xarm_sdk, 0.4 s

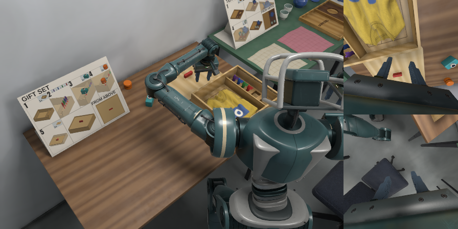R 312 -311 177, 1 0 -100, 96 27 0, 55. L 480 250 149, 11 5 -99, -23 97 2, 46. Base. Camera -618 383 1172, 64 1 -76, 2 -100 1
right.set_servo_cartesian([311.6, -311.2, 177.4, 179.7, 0.3, 105.6])
right.set_gripper_position(422)
left.set_servo_cartesian([479.9, 250.3, 148.9, 178.6, 6.8, -166.8])
left.set_gripper_position(356)
base.move(0.0, 0.0, 0.0)

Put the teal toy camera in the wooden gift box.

right.set_servo_cartesian([311.4, -311.0, 177.1, 179.8, 0.4, 105.6])
left.set_servo_cartesian([464.2, 339.5, 143.4, 178.8, 3.4, -177.7])
left.set_gripper_position(393)
base.move(-0.1, 0.1, 0.0)
